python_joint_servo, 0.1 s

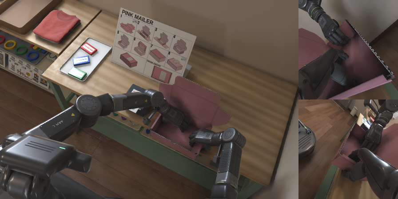R joints 49 31 -42 54 86 -78 -82, 533 -236 759, 0 1 -100, 7 100 1, 35, tips 16 28 123, 21 78 126, 4 79 125, -13 81 121, -27 78 109. L joints 73 -5 -104 30 -53 42 102, 581 -85 757, 18 -1 -98, 0 100 -1, 84, tips 15 2 125, 21 -96 126, 4 -96 126, -12 -97 121, -27 -96 107. Torso joints 296. Base. Camera -8 -250 1924, 48 24 -84, 47 -88 1
right.servo_j([0.862, 0.534, -0.725, 0.947, 1.498, -1.366, -1.434])
right.gripper.move(0.035)
right.move_thumb(0.016, 0.028, 0.123)
right.move_index(0.021, 0.078, 0.126)
right.move_middle(0.004, 0.079, 0.125)
right.move_ring(-0.013, 0.081, 0.121)
right.move_little(-0.027, 0.078, 0.109)
left.servo_j([1.275, -0.088, -1.810, 0.520, -0.921, 0.734, 1.774])
left.gripper.move(0.084)
left.move_thumb(0.015, 0.002, 0.125)
left.move_index(0.021, -0.096, 0.126)
left.move_middle(0.004, -0.096, 0.126)
left.move_ring(-0.012, -0.097, 0.121)
left.move_little(-0.027, -0.096, 0.107)
torso.move(0.296)
base.move(0.000, 0.000, 0.000)

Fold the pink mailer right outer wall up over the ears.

right.servo_j([0.868, 0.527, -0.709, 0.904, 1.529, -1.387, -1.500])
right.gripper.move(0.024)
right.move_thumb(0.016, 0.036, 0.122)
right.move_index(0.021, 0.072, 0.125)
right.move_middle(0.004, 0.074, 0.124)
right.move_ring(-0.013, 0.080, 0.121)
right.move_little(-0.027, 0.076, 0.109)
left.servo_j([1.262, -0.117, -1.830, 0.476, -0.936, 0.744, 1.774])
left.gripper.move(0.080)
left.move_index(0.023, -0.091, 0.127)
left.move_little(-0.027, -0.097, 0.107)
